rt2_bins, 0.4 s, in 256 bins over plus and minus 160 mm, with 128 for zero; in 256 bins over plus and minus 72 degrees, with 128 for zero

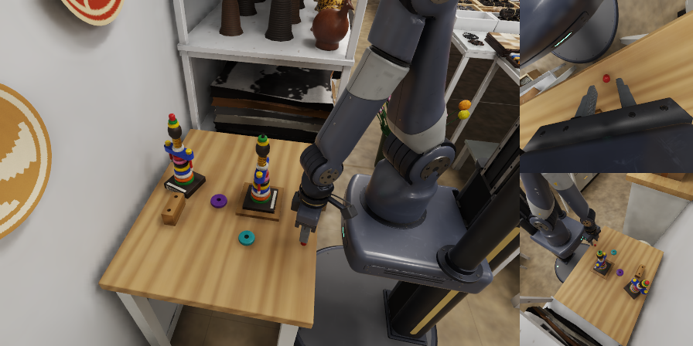R 268 104 56, 0 0 -100, 17 99 0, 38. Base. Camera 310 577 677, 12 -72 -68, -98 -19 2

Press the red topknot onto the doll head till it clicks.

0 128 128 122 128 128 128 167 128 128 128
